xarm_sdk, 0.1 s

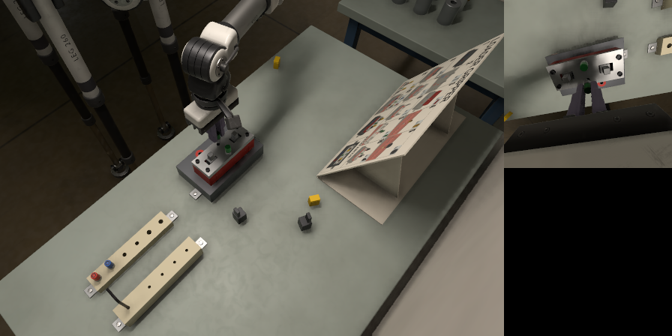R 619 -88 132, -1 0 -100, 0 -100 0, 12. Base. Camera 1019 -389 823, -35 36 -87, 74 67 -2
arm.set_servo_cartesian([619.1, -87.6, 131.6, 179.9, 0.4, 0.2])
arm.set_gripper_position(96)
base.move(0.0, 0.0, 0.0)

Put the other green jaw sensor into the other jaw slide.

arm.set_servo_cartesian([619.1, -87.6, 125.6, 179.9, 0.4, 0.2])
arm.set_gripper_position(3)
